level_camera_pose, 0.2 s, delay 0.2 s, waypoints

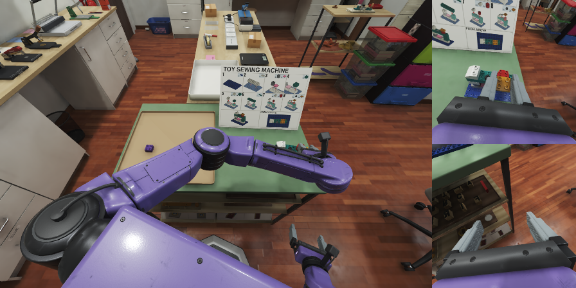R 351 714 88, 32 57 75, 92 0 -39, 94. L 350 516 358, 18 55 82, 98 0 -22, 31. Base. Head 23 54. Camera 1433, 0 81 59, 100 0 0
R588678272532557575592500461094 L587629339518555582598500478031 B500500500 E500500

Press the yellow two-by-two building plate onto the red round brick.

R588678272532557576592500461094 L589630345518555582598500478000 E498499
